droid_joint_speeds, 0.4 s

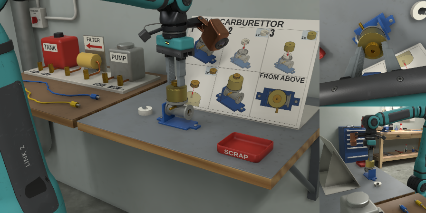R joints -11 -12 114 0 77 19, 523 93 930, -1 1 -100, 13 99 0, 34. Camera -188 -653 1231, 62 71 -34, 74 -67 -6

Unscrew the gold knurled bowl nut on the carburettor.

[0.00, 0.00, 0.00, 0.00, 0.00, 2.08, 0.69]
